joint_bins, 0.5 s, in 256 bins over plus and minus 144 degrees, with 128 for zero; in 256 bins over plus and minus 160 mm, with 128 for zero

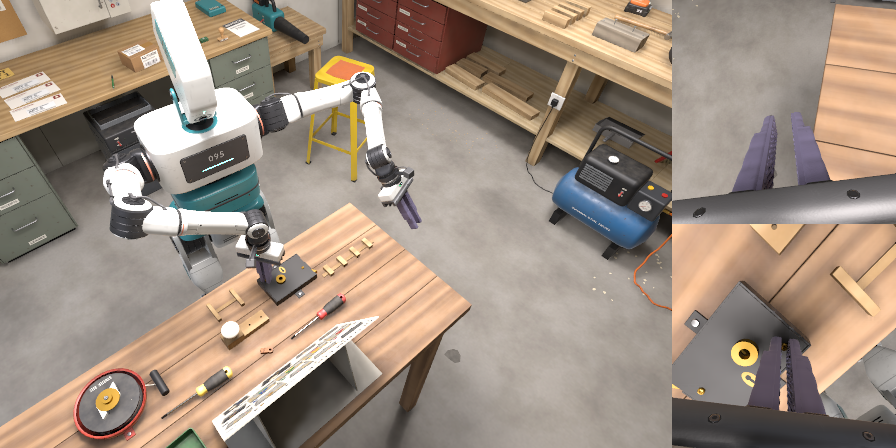R joints 112 10 -119 100 -70 63 129, 407 -16 918, 0 0 -100, -76 -65 0, 7. L joints 118 77 -124 110 -118 65 66, 531 467 982, 52 25 -82, 43 -90 0, 18. Torso joints 375. Base. Camera 1171 -279 2103, -53 36 -77, 56 83 0

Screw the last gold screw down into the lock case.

128 128 128 128 128 128 129 45 128 128 128 128 128 128 128 36 128 128 128 128
